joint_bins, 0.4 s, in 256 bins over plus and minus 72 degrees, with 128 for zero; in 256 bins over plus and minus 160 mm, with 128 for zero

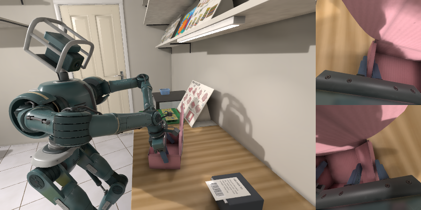R joints 98 31 -108 96 -94 62 -116, 523 -96 58, 23 15 -96, 5 -99 -14, 39. L joints 98 27 -120 104 -129 61 -83, 541 104 25, 58 2 -81, 4 -100 0, 9. Torso joints 326. Base. Camera 591 -708 500, -14 94 -30, 99 14 -5

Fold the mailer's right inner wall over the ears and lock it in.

128 126 117 139 88 125 158 70 128 128 128 128 128 128 128 14 128 128 128 128
